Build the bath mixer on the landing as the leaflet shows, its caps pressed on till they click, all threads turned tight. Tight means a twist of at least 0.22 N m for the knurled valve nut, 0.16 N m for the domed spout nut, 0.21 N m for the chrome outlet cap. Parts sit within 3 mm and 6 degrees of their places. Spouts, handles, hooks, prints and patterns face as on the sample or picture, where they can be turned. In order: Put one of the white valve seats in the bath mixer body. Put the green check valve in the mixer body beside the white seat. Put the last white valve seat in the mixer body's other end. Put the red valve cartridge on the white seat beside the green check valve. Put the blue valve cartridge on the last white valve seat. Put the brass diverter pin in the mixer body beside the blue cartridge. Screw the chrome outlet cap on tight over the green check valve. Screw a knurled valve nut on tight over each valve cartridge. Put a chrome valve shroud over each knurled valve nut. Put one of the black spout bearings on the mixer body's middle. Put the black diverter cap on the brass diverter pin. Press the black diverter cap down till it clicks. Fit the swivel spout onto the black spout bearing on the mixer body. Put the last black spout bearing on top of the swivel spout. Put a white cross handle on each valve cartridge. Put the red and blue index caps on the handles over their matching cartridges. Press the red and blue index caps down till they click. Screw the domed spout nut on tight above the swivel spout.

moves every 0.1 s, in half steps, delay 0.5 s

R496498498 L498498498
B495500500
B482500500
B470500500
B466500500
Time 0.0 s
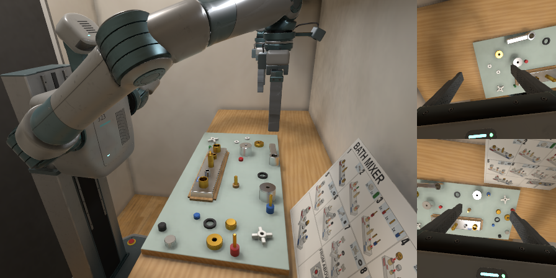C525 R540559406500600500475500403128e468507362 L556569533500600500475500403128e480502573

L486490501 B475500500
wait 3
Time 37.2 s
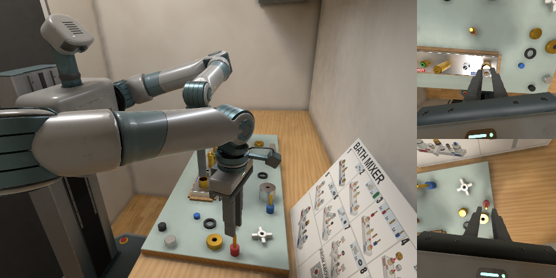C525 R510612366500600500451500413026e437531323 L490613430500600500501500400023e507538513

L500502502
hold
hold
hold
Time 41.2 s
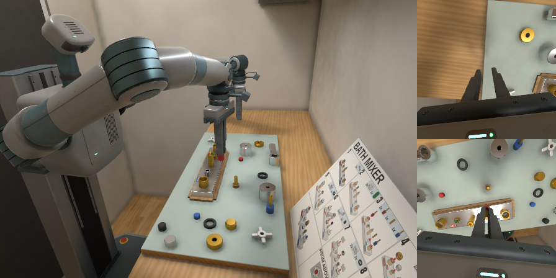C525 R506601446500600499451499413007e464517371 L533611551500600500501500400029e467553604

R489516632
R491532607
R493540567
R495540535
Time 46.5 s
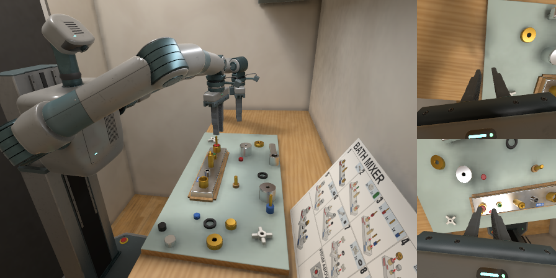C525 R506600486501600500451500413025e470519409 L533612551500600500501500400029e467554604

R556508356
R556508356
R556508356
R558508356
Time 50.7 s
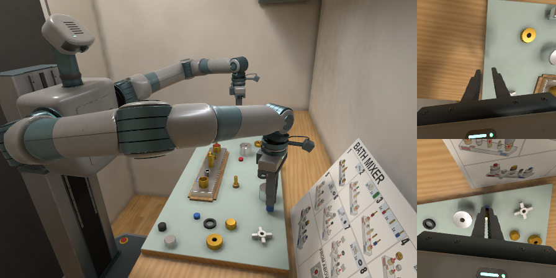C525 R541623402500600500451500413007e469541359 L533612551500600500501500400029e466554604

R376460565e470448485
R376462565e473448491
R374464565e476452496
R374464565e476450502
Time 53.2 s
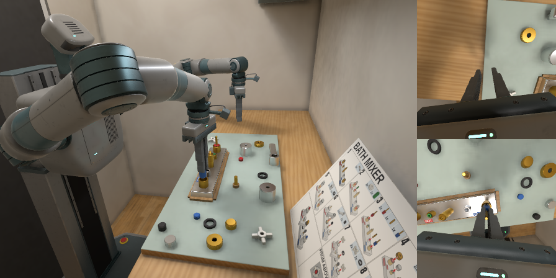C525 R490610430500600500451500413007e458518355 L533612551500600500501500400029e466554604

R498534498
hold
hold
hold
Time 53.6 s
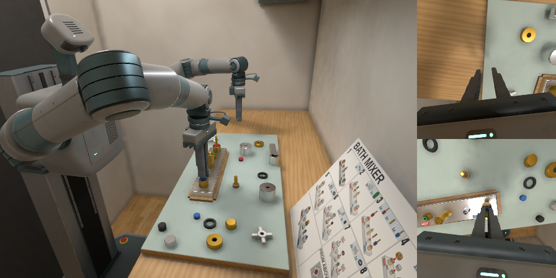C525 R490615430500600500451500413007e459520355 L533612551500600500501500400029e466554604

hold
hold
R498516498 L499498486
R498502498 L497496468500500502500
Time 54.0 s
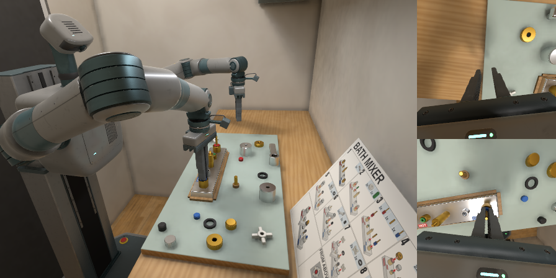C525 R490617430501600500451500413007e460521356 L532612551501600500501500400029e467554604

R498500498 L492496437
R496500498502500500510 L486494405
L482492377e555480450
R496498498 L478492359e566478437
R496486498500500500500 L477492350e571474427
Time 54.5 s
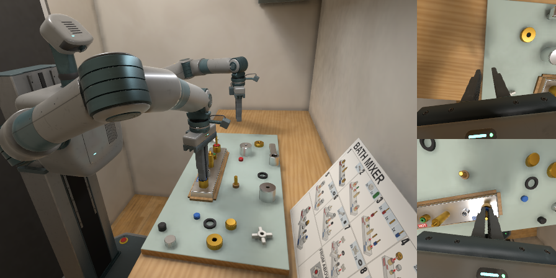C525 R490617430500600500451500413007e460521356 L533612550500600500501500400029e467554604

R496470498 L475494346e574478418
R498438498 L475494346e574478412
R495412494 L474494344e575478402
R485412469 L474494344e574480394
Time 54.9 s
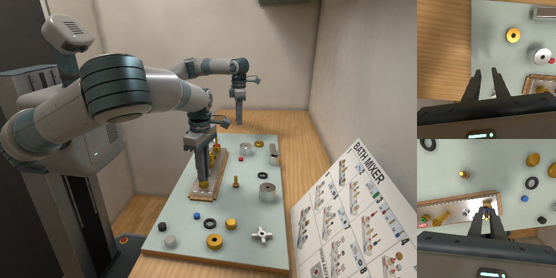C525 R490617430500600500451500413017e460521355 L531612537500600500501500400029e472553599

R474432438500500500530 L474496344e571482388
R460470405 L476494344e568480379
R450504382 L476496342
R445528369e424526387 L476494344
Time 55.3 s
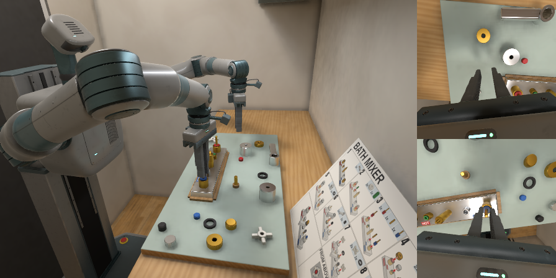C525 R490612430500600500451500413017e459520355 L528611513500600500501500400029e483549588

R442540365e418536386 L476496344
R440542363e412542388 L477494346
R440544363e405548389 L476494344
R440544363e399552393 L477494346
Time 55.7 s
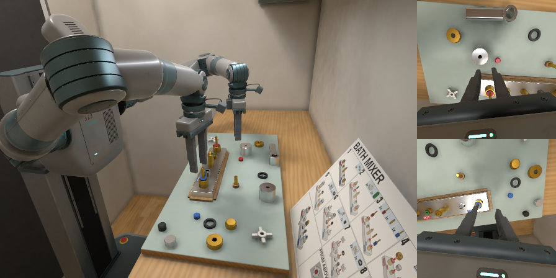C525 R487602421500600500451500413047e452514348 L525610490500600500501500400029e494545571

R443546367e396556402 L477498350
R451552386e411558418 L479512367
R459558412e434556440 L481528393
R473556446e464544463 L487538433
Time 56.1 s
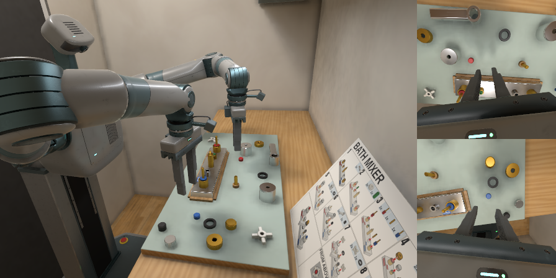C525 R478608401500600500451501413047e439518331 L522610466499600501501501400029e502542551

R485548473 L495538466
R495530492 L499526490
L498514498
hold
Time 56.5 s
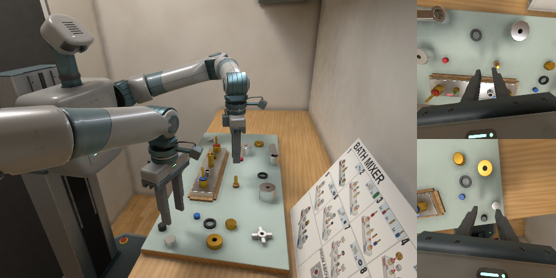C525 R470616381500600501451501413047e423527315 L519610443499600501501501400029e507541530

hold
hold
hold
R498498502
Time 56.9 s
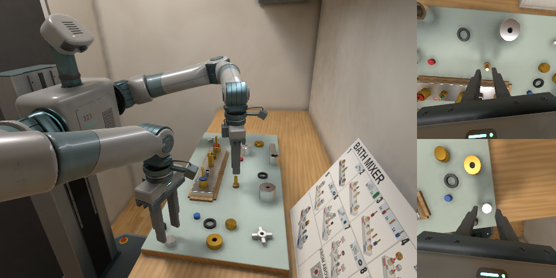C525 R468623376500600500451500413047e419532310 L518616437499600500501500400029e508544522

hold
R498498504 L498498504
L499498506
hold
L501500506
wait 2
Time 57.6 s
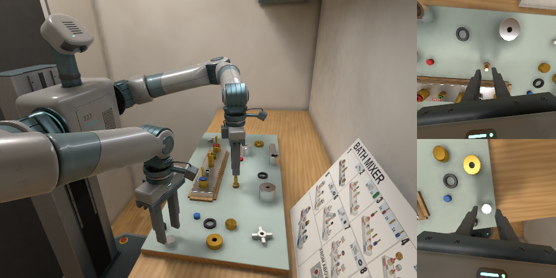C525 R468623376500600500451500413047e419533310 L518616437500600500501500400029e508544521

L498498502
hold
L498502502
L500512500
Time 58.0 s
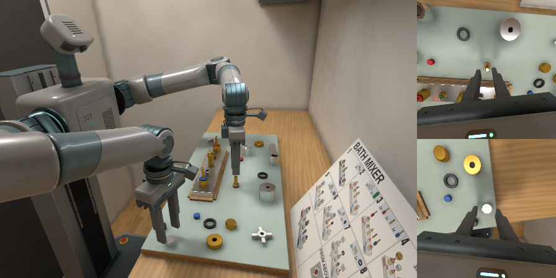C525 R468623376500600500451500413047e419533310 L518616437500600500501500400029e508544522

L500526498500500498500
L500540496
L498548498
L498542500
L498530502
L498516502
hold
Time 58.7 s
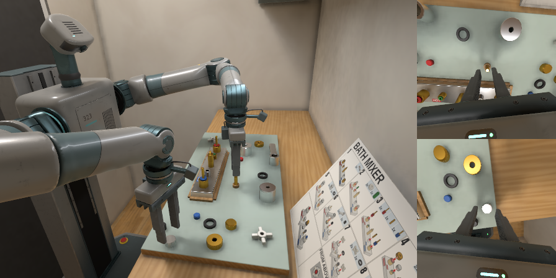C525 R468623376500600500451500413047e419533310 L518618437500600500501500400029e508545522

hold
hold
L500498502498500500479
hold
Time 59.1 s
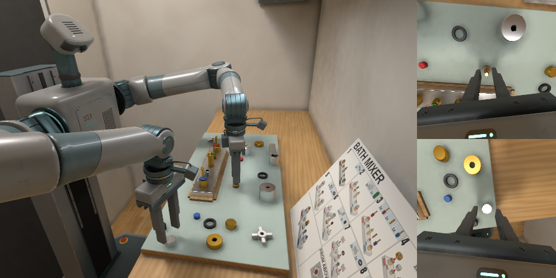C525 R468623376500600500451500413047e419533310 L518624437500600500501500400029e509549521

hold
L498498502500500500500
L498494502
L498484502500500500497
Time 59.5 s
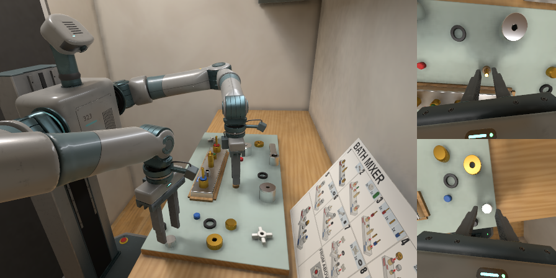C525 R468623376500600500451500413047e419533310 L518626437500600500501500400029e509550521

L496464502500500500497
L490436505500500500497
L473416511500500500497e491448509
L442410522500500500497
L411414535500500500497
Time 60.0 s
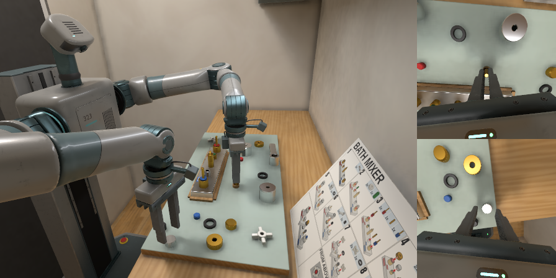C525 R468623376500600500451500413047e419533310 L518626437500600500501500400011e509550521

L390422543500500500497
L386438546500500500497
L399464540500500500497
L423494532500500502497
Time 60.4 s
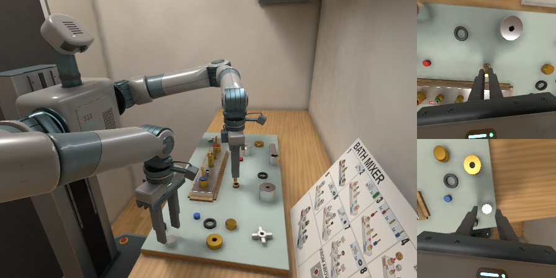C525 R468623376500600500451500413047e419533310 L517618437500600500501500400011e508546522

L452514521500500502497
L475522511500500502497
L488518505500500502497
L494510503500500502497
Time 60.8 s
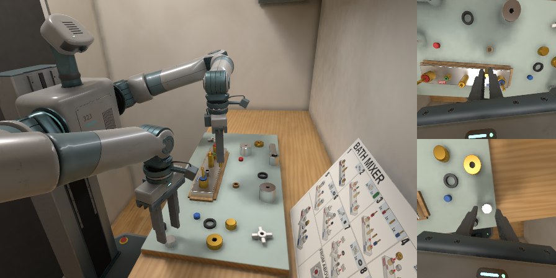C525 R468623376500600500451500413047e419533310 L503606442501600499501499400011e506537528

L496502502500500500497
L498500502500500500497
L498498502500500500497
L498498502500500500497
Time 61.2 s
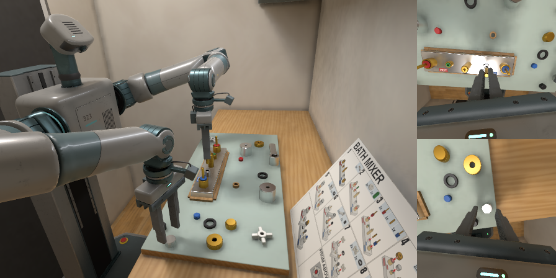C525 R468623376500600500451500413047e419533310 L493606446501600499501499400011e506536530

L498502502500500500497
L498514502500500500497
L498524502502500500497e504510496
L500530502502500500497
L500532502500500500497
L498536502500500500497
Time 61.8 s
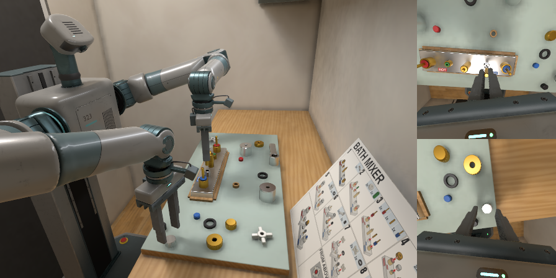C525 R468623376500600500451500413047e419533310 L493608446500600500501500400011e506537530

L498536502500500500497
L498536502500500500497
L498528502500500500497
L498518502500500500497
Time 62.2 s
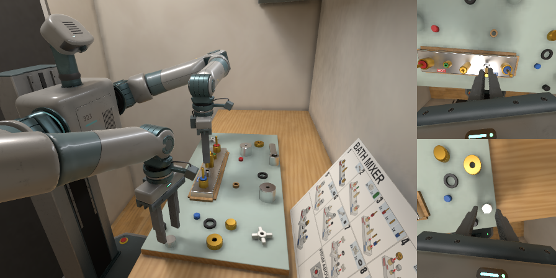C525 R468623376500600500451500413047e419533310 L493611446500600500501500400011e506538530

L498508502500500500497
L498502502498500500497
hold
hold
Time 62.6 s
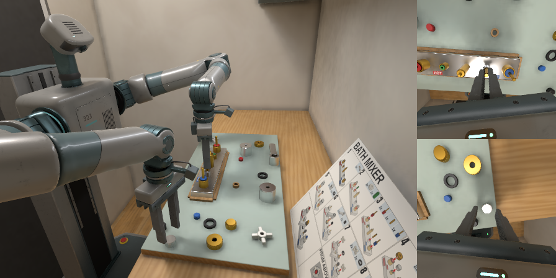C525 R468623376500600500451500413047e419533310 L493616446500600500501500400011e507541529

L498500502500500500497
R500502502 L498500502500500500509
R500510500
R500520500 L498496502
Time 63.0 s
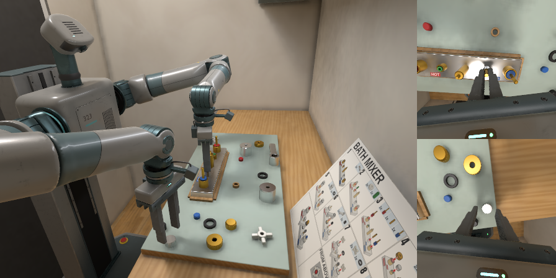C525 R468623376500600500451500413047e419533310 L493619446500600500501500400011e507543529

R500532498 L498484502
R500538498 L498462502
R500534500 L500428500500498500500
R498524502 L505410514500496500500
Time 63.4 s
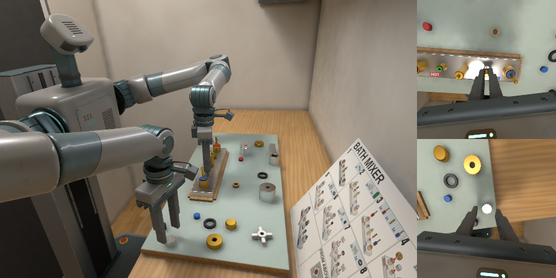C525 R468623376500600500451500413047e419533310 L493619446500600500501500400011e507543529

R498514502 L522412542500492500500
R498506502500500500474 L544432576500488500540e478468581
L561458605500486500500
R500494502 L570476622500486500500
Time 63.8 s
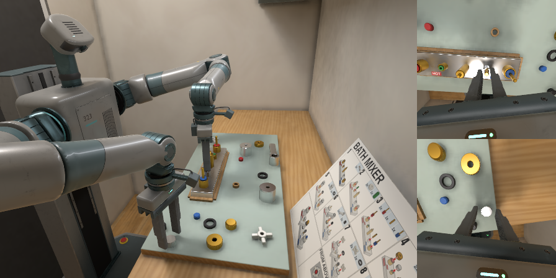C525 R468628375500600500451500413047e420535310 L493616446500600500501500400020e507542530

R498482502 L575490629500486500500
R498464502500496498500e494478505 L578496633502486500500
R499438506500488498500 L578500633502486500500
R504422522500476500490 L576502633502486498500
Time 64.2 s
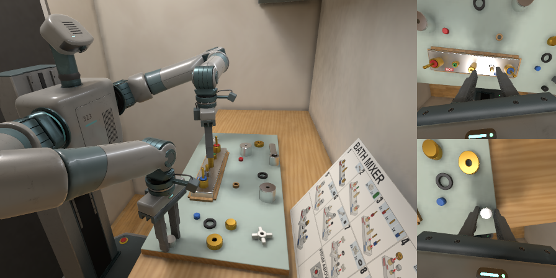C525 R468631375500600500451500413029e421537310 L497604452500600500505500400060e505536535

R516420555498466500500 L576504633502486498500
R525426586498458500500e568446560 L578506633500486498500e457524591
R533434611498452500500e588446578 L578508633500486500500e458522585
R537440625500450500500e595448587 L578508633500486500500e457520575
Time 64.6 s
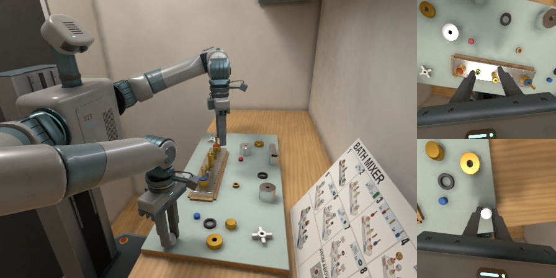C525 R468628375500600500452500412029e420537310 L509602471500600500513500401060e500537554

R537442629502448500500e594456593 L576506633502486500500
R537444631502448500500e590460596 L575504631502486498500
R537444631502448500500e589468602 L575504631502484498500
R537446633500448500500e585470606 L573510623502486498500
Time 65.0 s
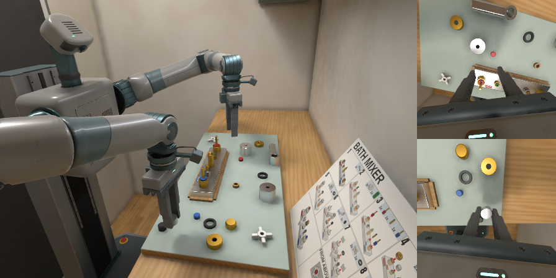C525 R470618381500600500465500406029e423529314 L519602489500600500519500402060e494541570

R537452633500450500500e581476610 L561526604502486500500
R537460633500450500500e577482611 L544538578502488500500
R535472629502448500500e575496609 L527542546
R535484627502448500500e571504609 L512534521
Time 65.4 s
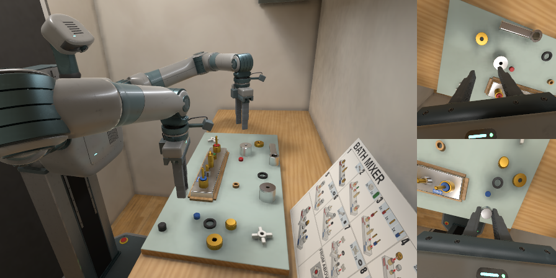C525 R476609400500600499491499400029e437521328 L531604509499600500526500404060e487544581

R535494627502448500500e569514612 L503522506500498498500
R537498631502448500500e568518620
R540500637502450500500e565524626
R540502641502450498500e559526631
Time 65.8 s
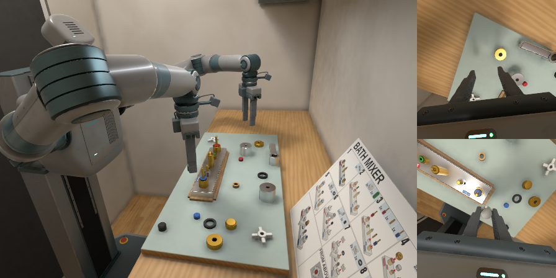C525 R482602421500600499518499402029e450517344 L542607526499600500533500406060e483547587

R540504643502452498500e554530635
R538510637502452498500e547536634
R534520623502454498500e540540621
R528532604502454498500
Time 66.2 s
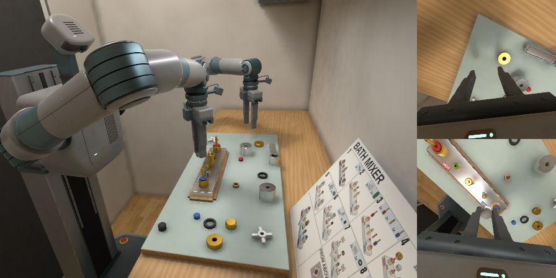C525 R489600443499600499548500412029e461517362 L543612529500600500535500406060e483549588

R522550576502456498500
R515560551502462498500
R507558527500474500500
R503544512500484500500 L498496498
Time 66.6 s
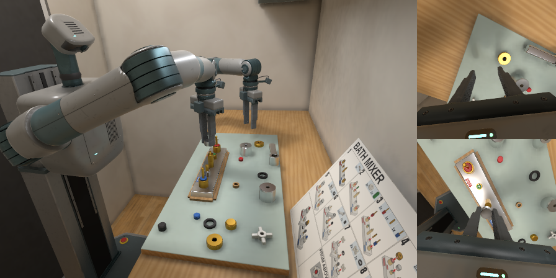C525 R496601464499600499569500427029e470521382 L543612529500600500535500406060e483549589

R498526504
hold
hold
hold
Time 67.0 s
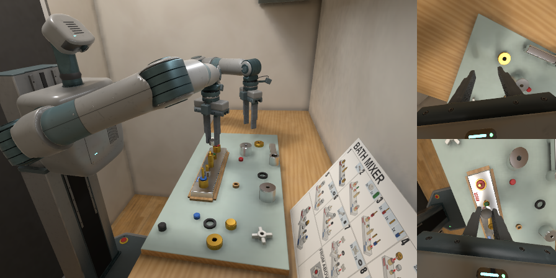C525 R499607476500600500582500443029e474528395 L543612529500600500535500406060e483549589

hold
hold
hold
R498498496 L496498496
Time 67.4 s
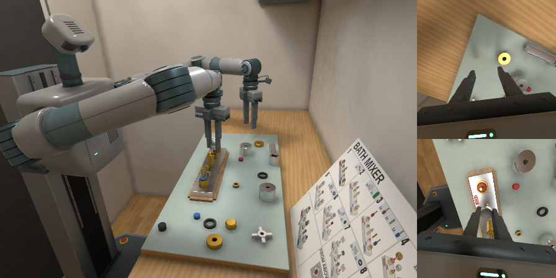C525 R500613478500600500586500448029e476532397 L543612529500600500535500406060e483549588

L495496494
hold
R496498496
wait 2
R498496498 L498498498
hold
R498502498
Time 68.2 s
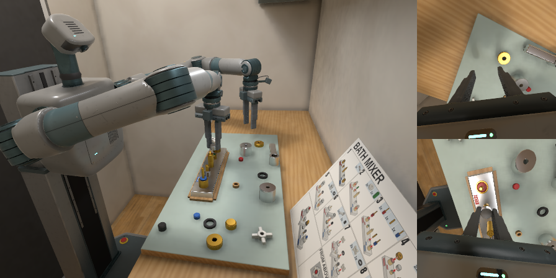C525 R500613477500600500586500448029e476532397 L543612529500600500535500406060e483549588

R498512498502500498500
R498522498
R498526498
R498526498
R498526498
R496524498
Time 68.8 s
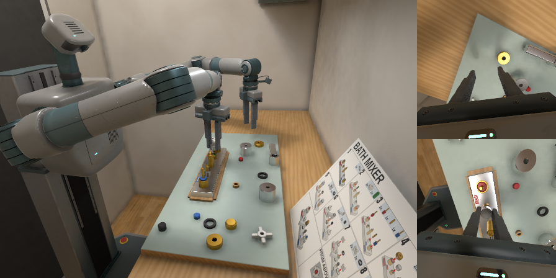C525 R500613477500600500586500448029e476532397 L543612528500600500535500406060e483549588

R496522498
R498516498
hold
hold
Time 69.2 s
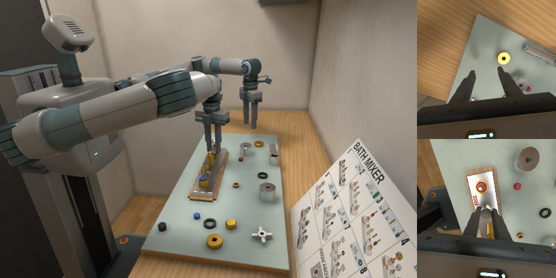C525 R500617477500600500586500448029e476534396 L543612528500600500535500406060e483549588

hold
R498502498500508500500
R498502498500546500500e497488508
R498502498500588500500
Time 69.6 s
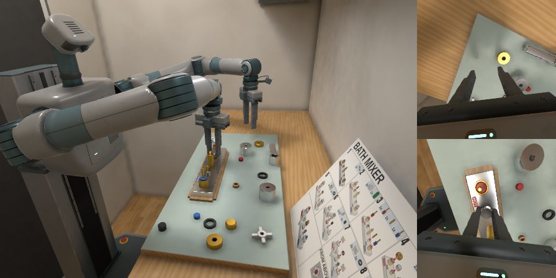C525 R500621477500600500586500448029e477537396 L543612528500600500535500406060e483549588

R498502498500624500500
R498502498500644500500
R498502498500652500500e490466517
R498502498502654500500
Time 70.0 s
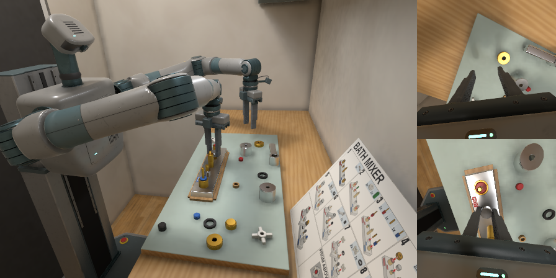C525 R500621477500600500585500447029e477537396 L543612528500600500535500406060e483549588

R498502498502654500500
R498502498502654500500e486460523
R498502498502654500500
R498502498502656500500
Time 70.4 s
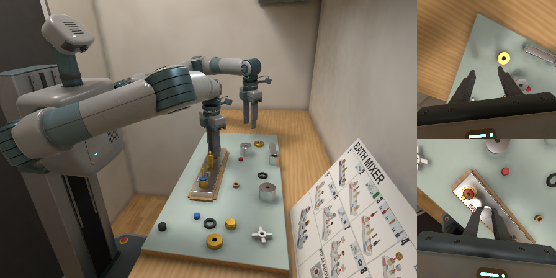C525 R500621477500600500539500408029e476533398 L543612528500600500535500406060e483549588

R498502498502656500500e481456530
R498502498502656500500
R498502498500656500500
R498502498500656500500
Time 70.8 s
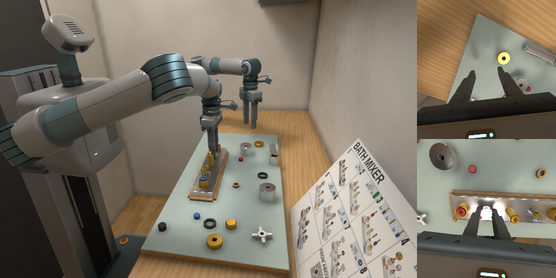C525 R500621477500600500461500408029e474527400 L543612528500600500535500406060e483549588

R498502498500654500500e475454547
R498502498500654500500
R498502498500654500500
R498502498500654500500
